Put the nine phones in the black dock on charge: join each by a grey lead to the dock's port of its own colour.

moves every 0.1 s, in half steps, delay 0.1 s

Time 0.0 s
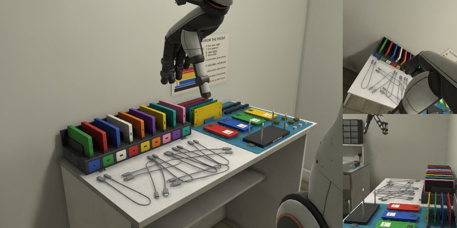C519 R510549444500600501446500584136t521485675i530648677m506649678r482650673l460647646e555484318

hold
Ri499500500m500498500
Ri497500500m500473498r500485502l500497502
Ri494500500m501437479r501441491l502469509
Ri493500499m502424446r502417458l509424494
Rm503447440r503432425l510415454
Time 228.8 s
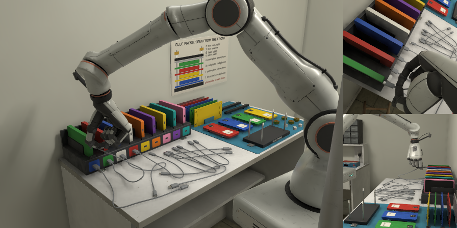C519 R439616491457589484568543560000t526557655i529573658m509564588r486561579l468560572e537507442

R506498500500510502500
R506498500500510500500
R502496500500508500500
hold
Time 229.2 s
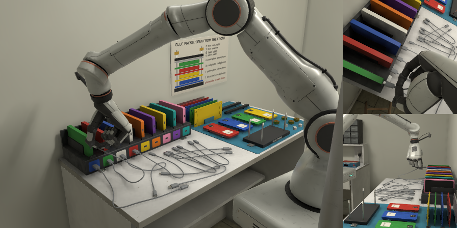C519 R439616491456589486570544556000t526557655i529573658m509564588r486561579l468560572e537507442

R500498502
hold
hold
hold
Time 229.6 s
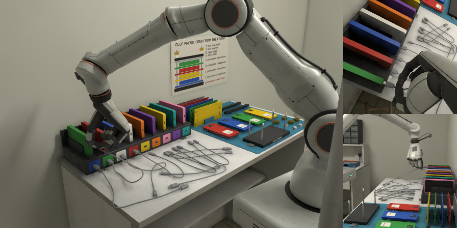C519 R439616492456589487571544555000t526557655i529573658m509564588r486561579l468560572e536508442

hold
hold
Rt500510494i500488492
Rt500508496i500491494
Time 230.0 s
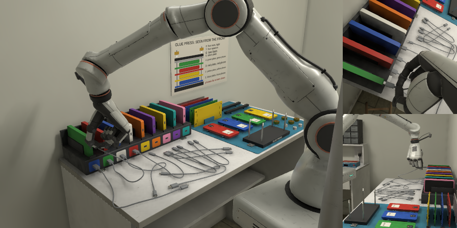C519 R439616492455589487571544555000t526557655i528573658m509564588r486561579l468560572e536508442

R502498500t500506497i501493495
R500498502t500505498i501494496
Rt500504498i501495497m500499502r500499501l501499501
R500496502t500503498m500499504r500499503l502499503
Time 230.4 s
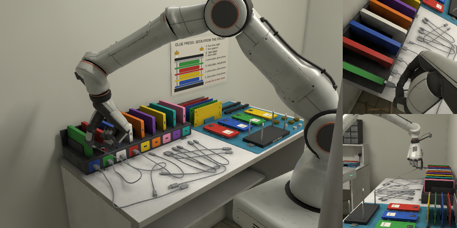C519 R438616492456589487571544555000t524556655i526574658m509564589r486561579l468560572e536508443

R500496504i501495497m500499505r500498504l502498504
R500498504m500499505r500499504l501499504
R498498506r500499503
Rm500500502
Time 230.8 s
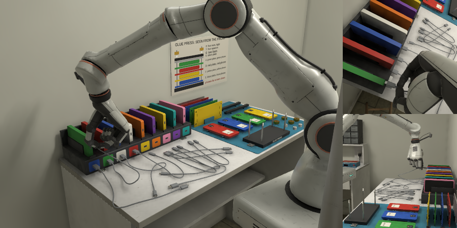C519 R438616492456589487571544555000t524556655i526574658m509562594r486559584l469558576e536508443

R502498500m500500502l501500501
Rr500500501
Rl501499501
hold
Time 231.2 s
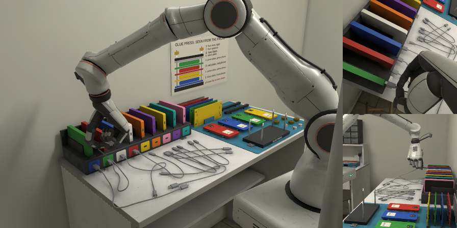C519 R438616493455589487571544555000t523556655i526574657m510562596r486559585l470557577e536508443

hold
hold
Rt501503499i501496498
Rm499500501r500499501l500500501
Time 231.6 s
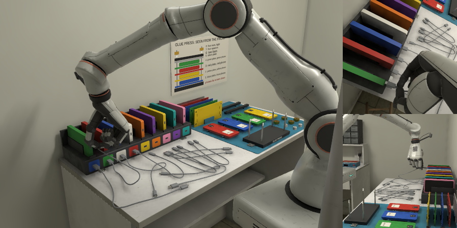C519 R438616493455589487571544555000t523556655i526574657m510562596r486559586l470557578e536508443

hold
Rm500500502
hold
Rr499500501l501500501
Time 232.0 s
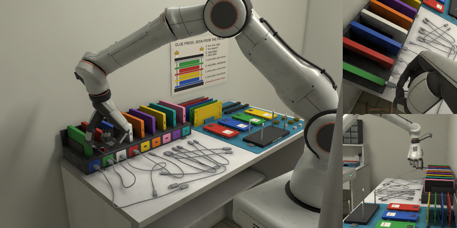C519 R438616493455589487571544555000t523556655i527574658m509562598r486558587l469557579e536508443

hold
hold
hold
Rm500500501
